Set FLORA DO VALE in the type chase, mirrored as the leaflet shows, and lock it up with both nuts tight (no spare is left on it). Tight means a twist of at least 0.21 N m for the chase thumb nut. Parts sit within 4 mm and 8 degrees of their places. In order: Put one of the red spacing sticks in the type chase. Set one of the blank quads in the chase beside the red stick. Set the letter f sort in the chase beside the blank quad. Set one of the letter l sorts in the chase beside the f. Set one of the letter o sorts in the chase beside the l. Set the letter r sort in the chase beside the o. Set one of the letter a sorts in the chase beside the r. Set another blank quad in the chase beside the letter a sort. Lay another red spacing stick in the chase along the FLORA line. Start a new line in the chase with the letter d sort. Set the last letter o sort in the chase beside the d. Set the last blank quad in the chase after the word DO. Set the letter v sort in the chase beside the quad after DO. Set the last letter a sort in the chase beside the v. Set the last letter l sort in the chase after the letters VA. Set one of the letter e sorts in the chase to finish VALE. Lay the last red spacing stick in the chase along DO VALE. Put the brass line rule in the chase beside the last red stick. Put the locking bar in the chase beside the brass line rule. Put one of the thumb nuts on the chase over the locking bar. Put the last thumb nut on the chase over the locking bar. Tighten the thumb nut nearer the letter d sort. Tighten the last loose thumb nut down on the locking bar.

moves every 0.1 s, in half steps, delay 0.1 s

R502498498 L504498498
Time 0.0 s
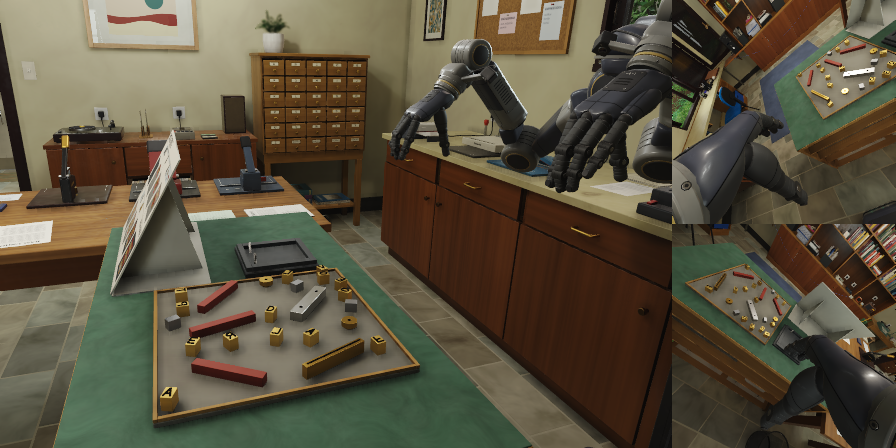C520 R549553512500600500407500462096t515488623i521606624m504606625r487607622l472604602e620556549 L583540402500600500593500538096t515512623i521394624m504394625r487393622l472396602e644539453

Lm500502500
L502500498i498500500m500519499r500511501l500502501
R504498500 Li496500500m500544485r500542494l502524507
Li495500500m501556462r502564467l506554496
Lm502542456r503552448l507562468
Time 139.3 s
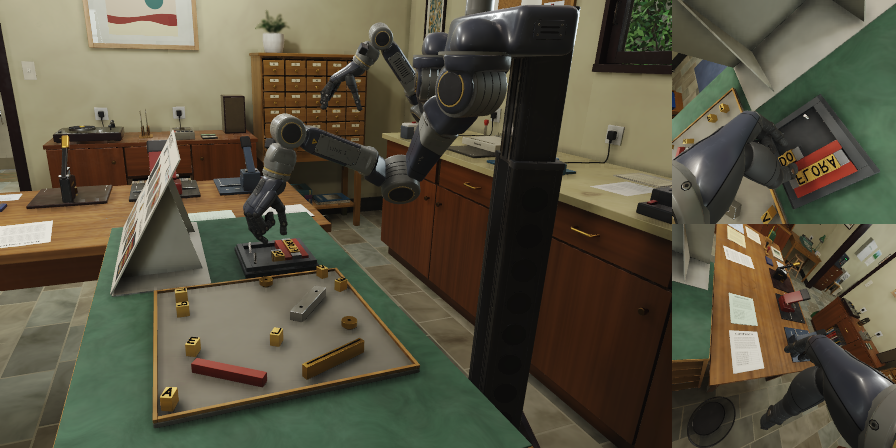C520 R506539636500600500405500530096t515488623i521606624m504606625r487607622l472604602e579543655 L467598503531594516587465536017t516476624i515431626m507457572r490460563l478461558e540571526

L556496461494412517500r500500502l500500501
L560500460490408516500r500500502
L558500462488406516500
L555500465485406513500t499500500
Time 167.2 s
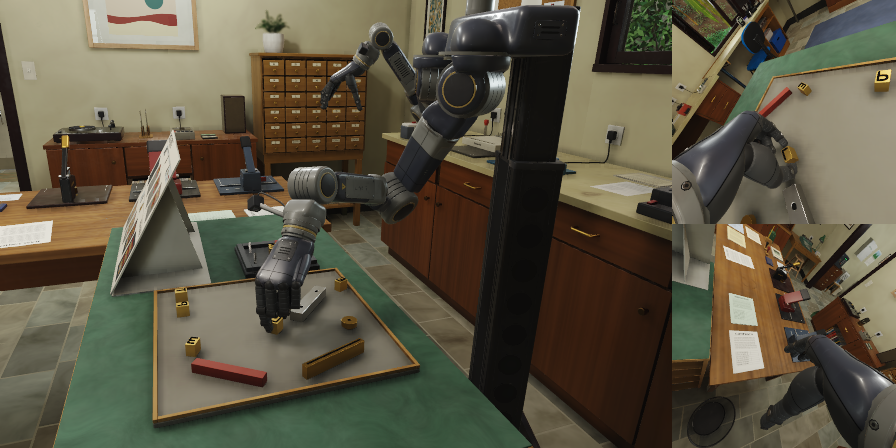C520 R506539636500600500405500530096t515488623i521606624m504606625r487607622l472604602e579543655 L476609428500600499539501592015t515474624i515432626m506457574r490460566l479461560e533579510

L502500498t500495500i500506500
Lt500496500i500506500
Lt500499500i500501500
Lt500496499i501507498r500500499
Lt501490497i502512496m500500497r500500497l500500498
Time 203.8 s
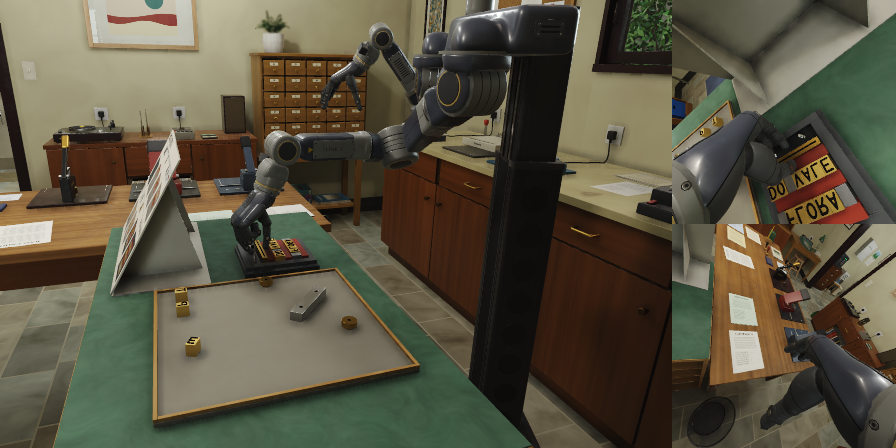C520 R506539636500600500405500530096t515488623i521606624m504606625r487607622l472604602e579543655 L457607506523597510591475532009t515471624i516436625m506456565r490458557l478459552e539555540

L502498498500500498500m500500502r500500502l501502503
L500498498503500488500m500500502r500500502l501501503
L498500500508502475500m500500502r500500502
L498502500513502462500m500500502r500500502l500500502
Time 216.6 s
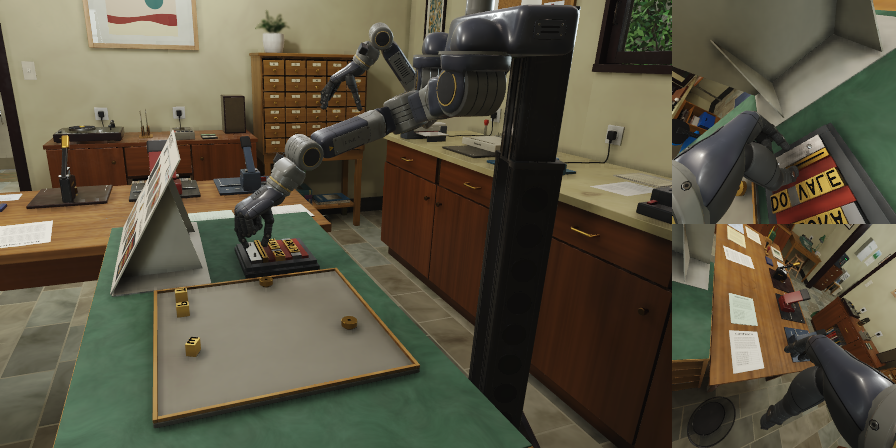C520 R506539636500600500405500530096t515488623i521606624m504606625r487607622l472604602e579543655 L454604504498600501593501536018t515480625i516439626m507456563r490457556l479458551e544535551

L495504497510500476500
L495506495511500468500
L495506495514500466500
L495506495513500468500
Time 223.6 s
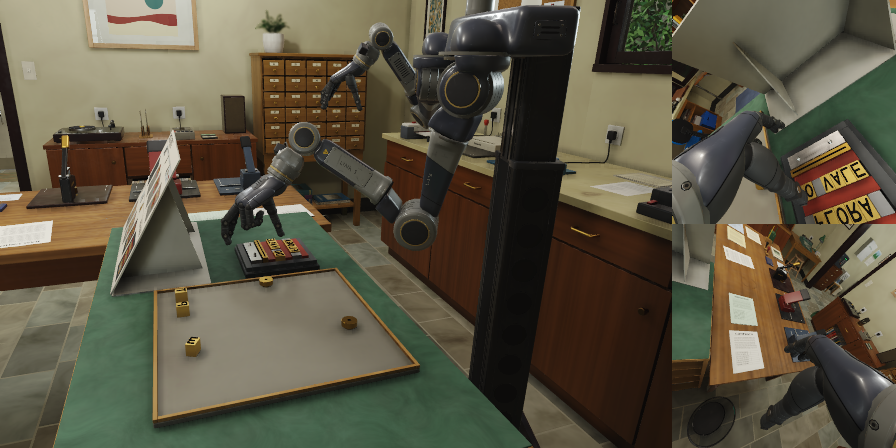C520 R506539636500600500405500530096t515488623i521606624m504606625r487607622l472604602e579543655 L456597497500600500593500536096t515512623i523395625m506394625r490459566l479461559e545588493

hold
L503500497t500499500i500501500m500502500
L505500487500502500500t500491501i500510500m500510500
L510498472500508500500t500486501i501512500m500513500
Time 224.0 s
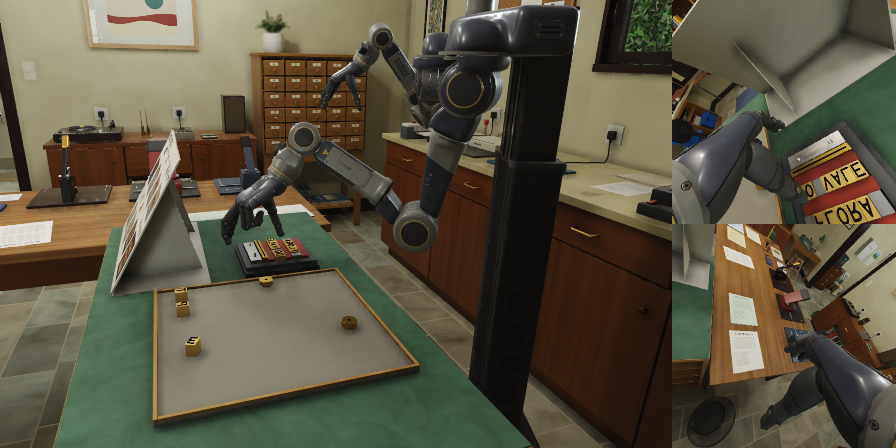C520 R506539636500600500405500530096t515488623i521606624m504606625r487607622l472604602e579543655 L457597497500600500593500536096t515511623i523398625m506395625r490459566l479461559e545589491

L525500436500518500500t500485501m500513500
L536504404500526500500t500487500i500510499m500512500
L538516396502530500500t500487500i500513500m500512500
L533530407502526500500t500486500i500514500m500512500
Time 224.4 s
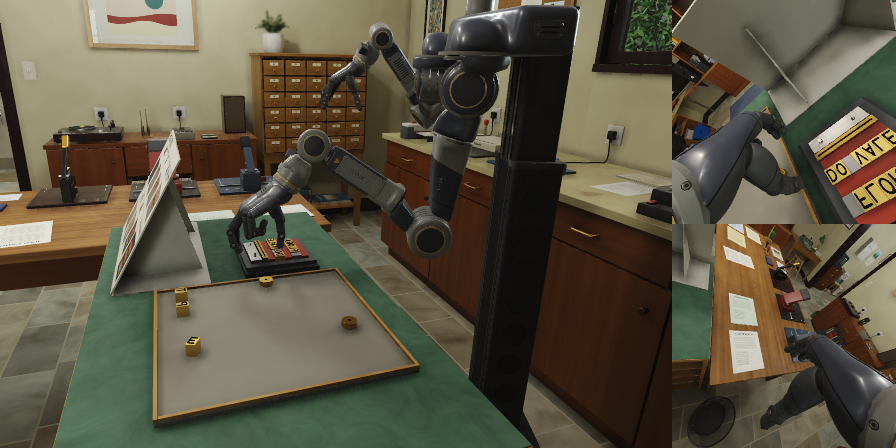C520 R506539636500600500405500530096t515488623i521606624m504606625r487607622l472604602e579543655 L461597484500600500597500524071t515496624i524410625m506410625r490459566l479461559e550590486

L521530441500516502500t500488500i500513500m500512500
L510522474500508502500t500499500i500501500m500501500
L504512491t501491499i499505500m500504499r500500499l500500499
Lt500498500i500503500m500504500r500501500l500500501
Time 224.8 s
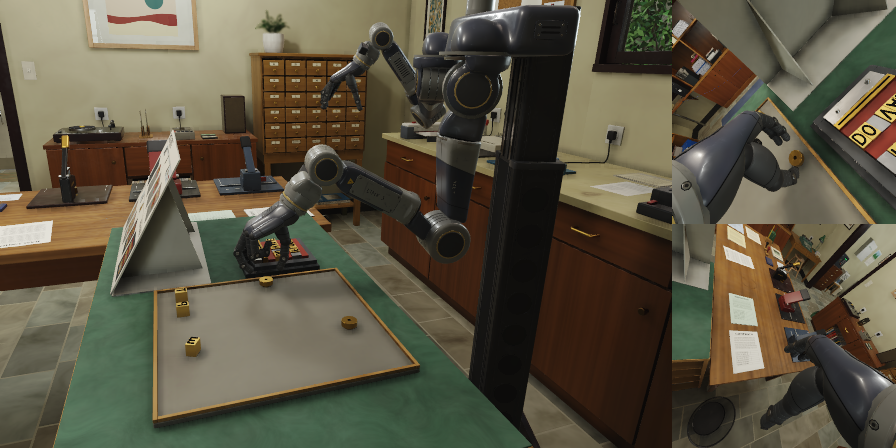C520 R506539636500600500405500530096t515488623i521606624m504606625r487607622l472604602e579543655 L466604471500600501599500510045t515483624i524424625m506422625r490459566l479461559e557591483

L502500498t500497500m500504500
Li501500500m500501500r500500501
Lt500489498i500505499m500504499r500499499l500500499
L502506500t500496500i500501500m500502500r500499500l500500499
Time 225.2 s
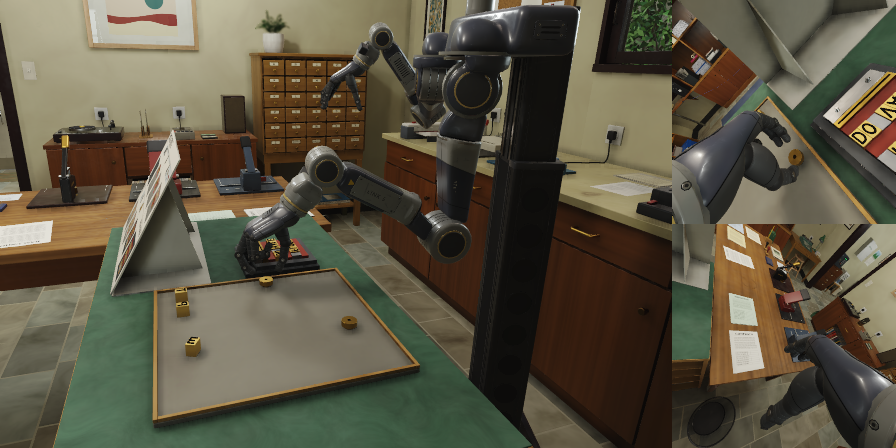C520 R506539636500600500405500530096t515488623i521606624m504606625r487607622l472604602e579543655 L466604471500600501599500510038t515479624i524427625m506426625r490460566l479461560e558591483

L502514500498500500500t501488498i499506499m500506499r500500498l500500498
L502524498t500505501i500498501m500499501r500500501l500500501
L500530498
L502526498t499508501
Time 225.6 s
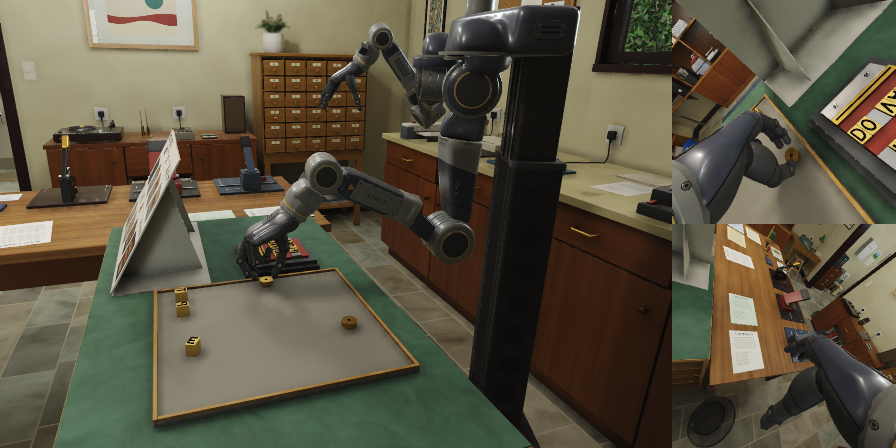C520 R506539636500600500405500530096t515488623i521606624m504606625r487607622l472604602e579543655 L466608471500600500599500510028t516473624i523430625m506429625r490460565l478461559e559591483

L502516498
L502508498i500499500
hold
hold
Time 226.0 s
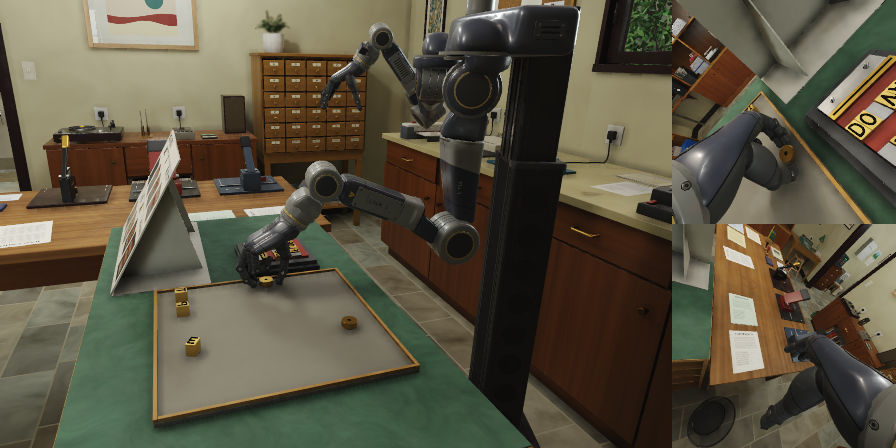C520 R506539636500600500405500530096t515488623i521606624m504606625r487607622l472604602e579543655 L466611471500600500599500510036t515478624i524428626m506428625r490459566l478461560e562592482

hold
Lt500495500i500506500m500505500
hold
Li500506500m500505500
Lt500496500i500506500m500505500
Lt500497500i500506500m500505500
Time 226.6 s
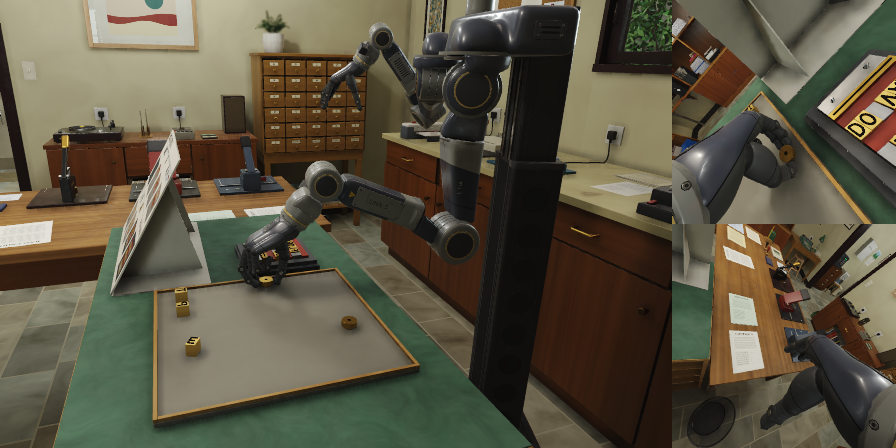C520 R506539636500600500405500530096t515488623i521606624m504606625r487607622l472604602e579543655 L466611471500600500599500510025t515474624i524434626m506433625r490459566l478461560e562592482

Lt500497500i500506500m500505500
Lt500499500i500502500m500501500
Lt501492498i499504498m500503498r500500499l501500499
Lt501485496i499506497m500505497r500500497l501500497
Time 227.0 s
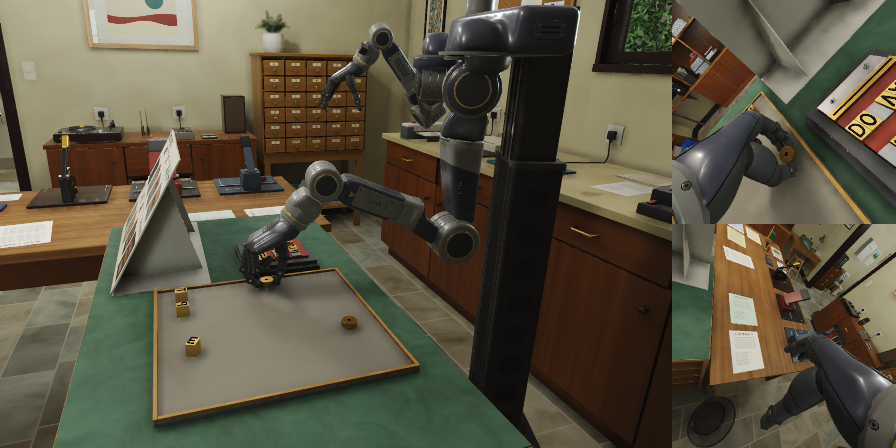C520 R506539636500600500405500530096t515488623i521606624m504606625r487607622l472604602e579543655 L466611471500600500599500510022t515474625i524437626m506436626r490459566l478461560e562592482

Lt502482495i498508497m500507497
L500494498r500500497
L500486498i498509497m499508497r500500497l500500498
L502468498l500500498
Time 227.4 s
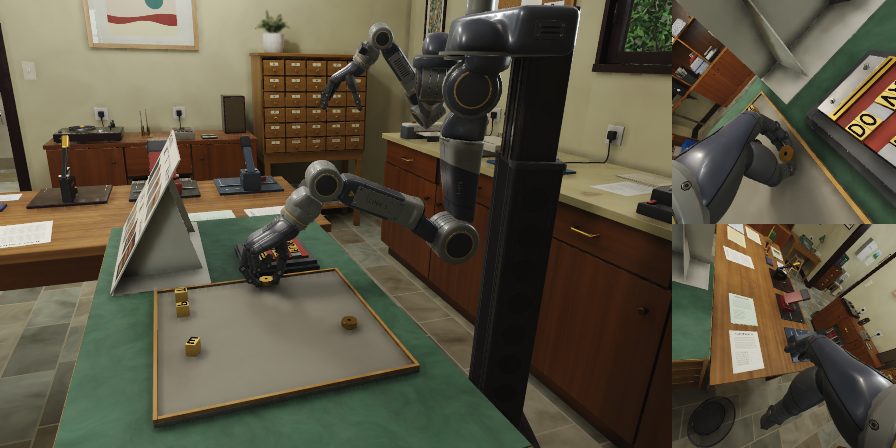C520 R506539636500600500405500530096t515488623i521606624m504606625r487607622l472604602e579543655 L466610471500600500599500510019t515471624i523437625m506436625r490460563l479460557e561592482

L502446500r500500497l501500498
L498440510500500498500r500500497l501499498
L492450525500496498500
L482468553500490500500i499509498r500499497l500500498
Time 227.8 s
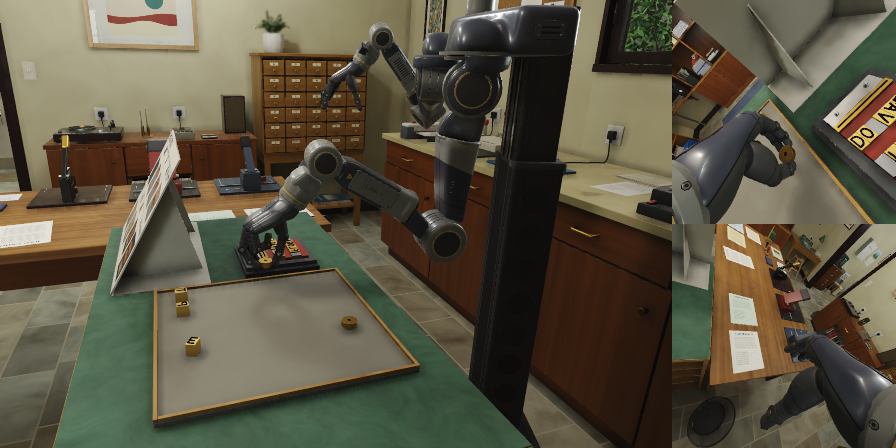C520 R506539636500600500405500530096t515488623i521606624m504606625r487607622l472604602e579543655 L465600472500600500599500511019t515471624i523438625m506437625r490460560l479460554e556591484

L470486588500482500500l500500498
L460498612500478500500
L458500624500478500500
L461510616500478500500t501483495r499499499l500499499
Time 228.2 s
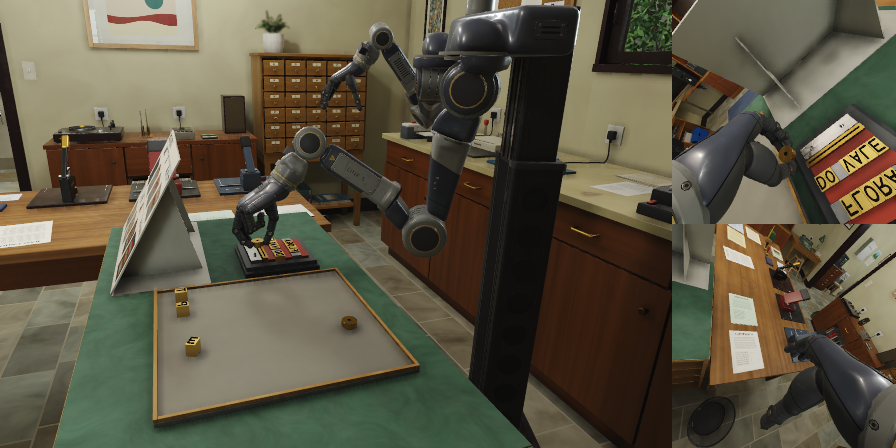C520 R506539636500600500405500530096t515488623i521606624m504606625r487607622l472604602e579543655 L458597493501600500597499524019t515471624i524438626m506437625r491459557l479460552e548590487

L466526597502480502500
L477528567502486502500
L491516533r500499499l500499499
L498504510
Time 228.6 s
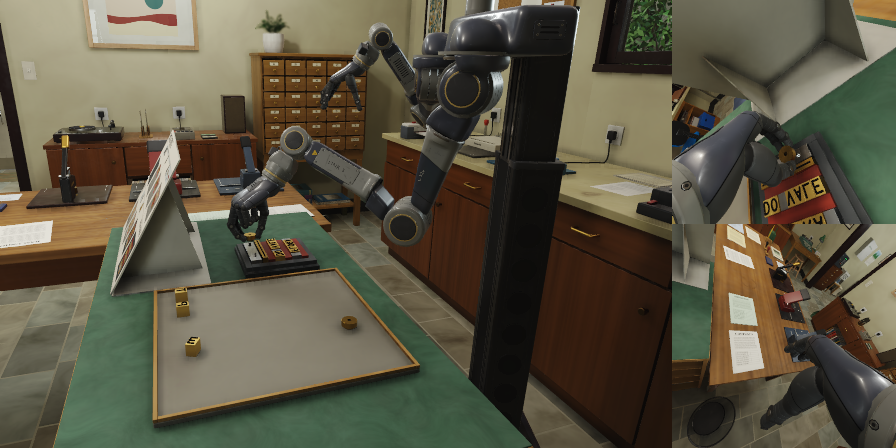C520 R506539636500600500405500530096t515488623i521606624m504606625r487607622l472604602e579543655 L451602512500600500593500536019t515471624i524438626m506437625r490458556l478459551e541587494

hold
hold
hold
L502504500
L502508502
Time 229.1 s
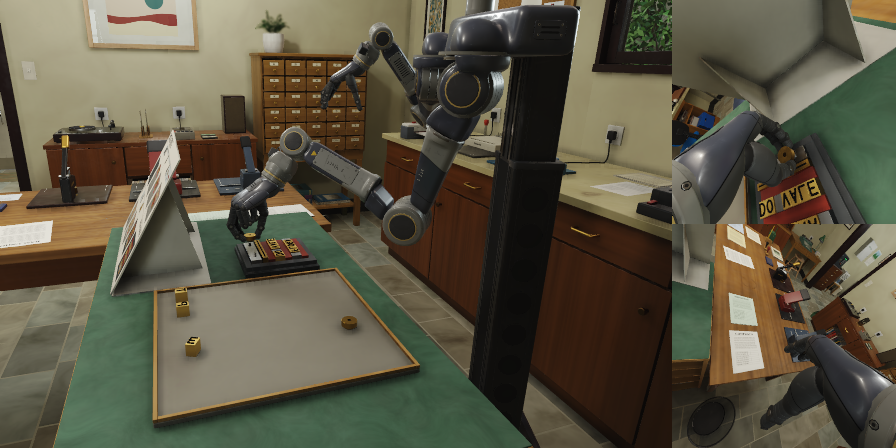C520 R506539636500600500405500530096t515488623i521606624m504606625r487607622l472604602e579543655 L451602513500600500593500536018t515471624i524439625m505436625r490457556l478458551e540587495

L502508502500510500500
L502504500500522500500
L501502496500532500500
L501502496500538500500
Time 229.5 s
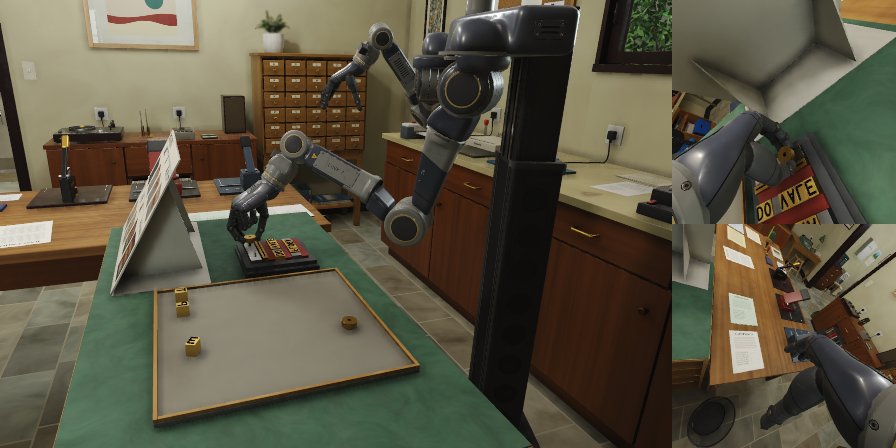C520 R506539636500600500405500530096t515488623i521606624m504606625r487607622l472604602e579543655 L451604514500600500596500529018t515471624i524439625m505436625r490457556l478458551e541587494

L500502498500538500500
L502500498500538502500
L506498499502538502500
L506500499502538500500
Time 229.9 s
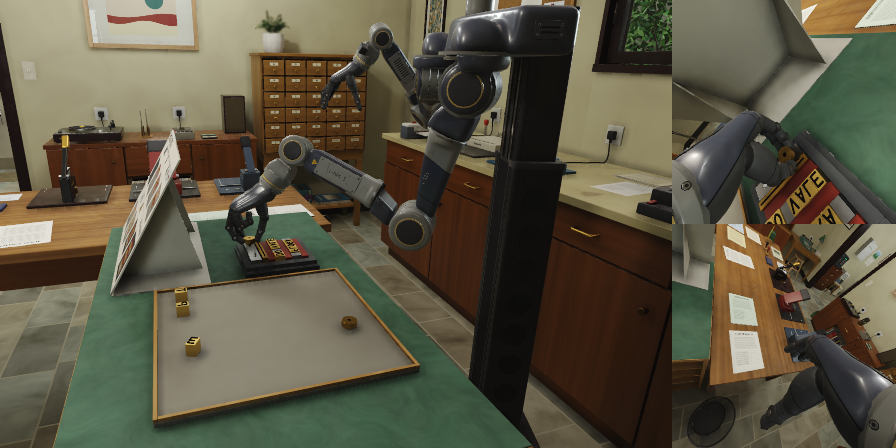C520 R506539636500600500405500530096t515488623i521606624m504606625r487607622l472604602e579543655 L451604513500600499600500500018t515471624i524439625m505436625r490457556l478458551e543588491

L505498497500540500500
L505500495500540500500
L503500495500540500500
L501502494500538500500
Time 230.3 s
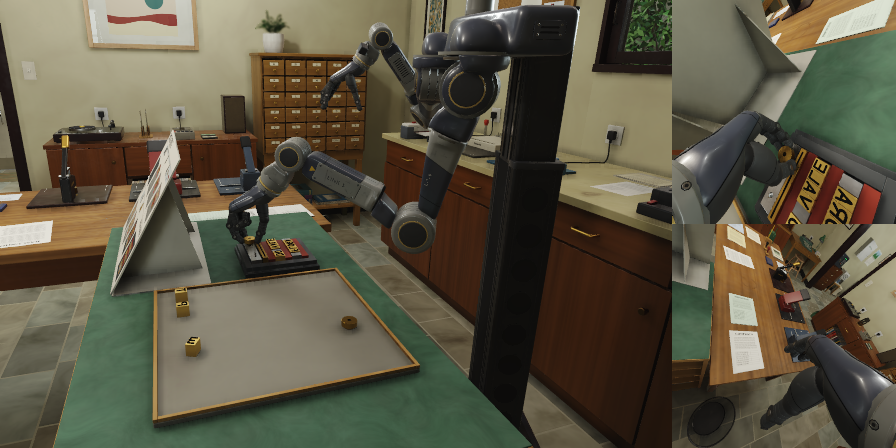C520 R506539636500600500405500530096t515488623i521606624m504606625r487607622l472604602e579543655 L451605513499600500595501470018t516470624i524439626m505436625r490457556l478458551e543588489

L501502496500538500500t499485495
L501504496500540498500
L503504497500540498500
L503506497500538500500
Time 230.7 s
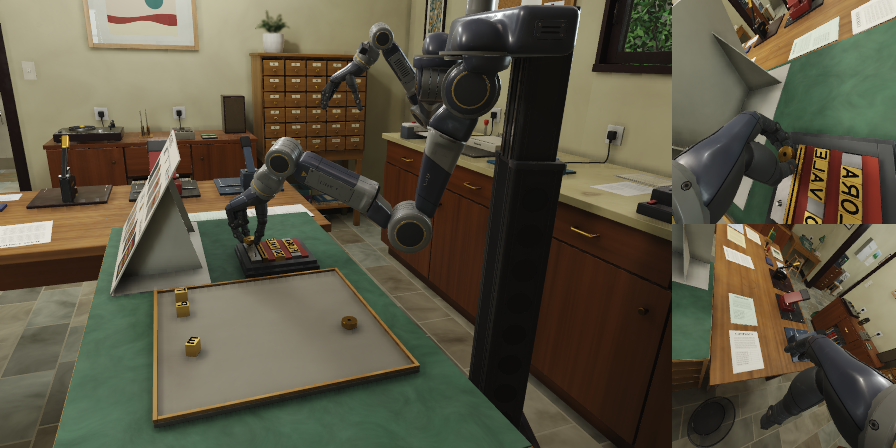C520 R506539636500600500405500530096t515488623i521606624m504606625r487607622l472604602e579543655 L451605513499600500582500443018t517470624i524439626m505436625r490457556l478458551e540587488

L503504497500538500500
L503504497500536500500
L503504497500522498500
L503504497498508498500
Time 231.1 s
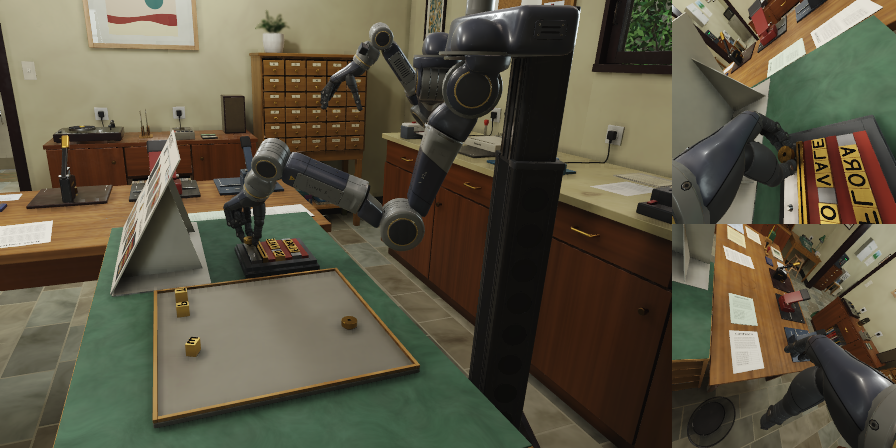C520 R506539636500600500405500530096t515488623i521606624m504606625r487607622l472604602e579543655 L451605513499600500563501422018t516471624i524439625m505436625r490457556l478458551e535586486

hold
hold
L503498497
L503494497
